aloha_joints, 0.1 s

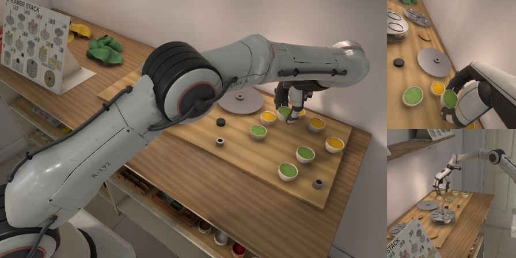R joints 28 52 54 18 75 -105, 778 -236 940, 2 0 -100, 76 65 1, 46, tips 22 32 176, 33 99 178, 9 100 178, -14 57 84, -30 57 76. Torso joints 505. Base. Camera 55 -348 1514, 60 39 -70, 55 -83 1
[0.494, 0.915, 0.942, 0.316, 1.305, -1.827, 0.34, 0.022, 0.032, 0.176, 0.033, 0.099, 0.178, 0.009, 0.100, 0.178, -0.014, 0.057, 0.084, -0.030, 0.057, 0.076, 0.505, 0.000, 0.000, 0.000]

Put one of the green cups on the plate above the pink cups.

[0.447, 0.789, 1.109, 0.346, 1.236, -1.790, 0.23, 0.023, 0.046, 0.174, 0.033, 0.093, 0.177, 0.009, 0.091, 0.176, -0.014, 0.058, 0.081, -0.030, 0.058, 0.075, 0.505, 0.000, 0.000, 0.000]
